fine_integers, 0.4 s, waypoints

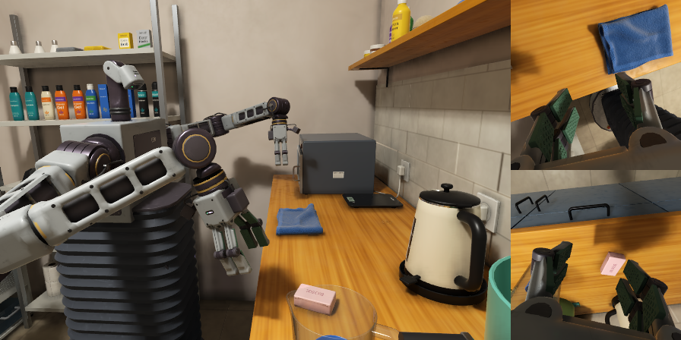R 490 -442 146, 40 4 -92, 34 92 19, 76. L 553 273 197, 5 -22 -97, 0 -98 22, 66. Camera 565 -1004 434, -9 97 -21, 100 9 -3
49026,-44218,14575,5252,26952,1657,7552,55274,27328,19706,29175,144,685,6578

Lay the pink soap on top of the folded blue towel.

49125,-44168,10356,5150,26280,2020,7553,53941,31970,21637,30647,137,273,6527
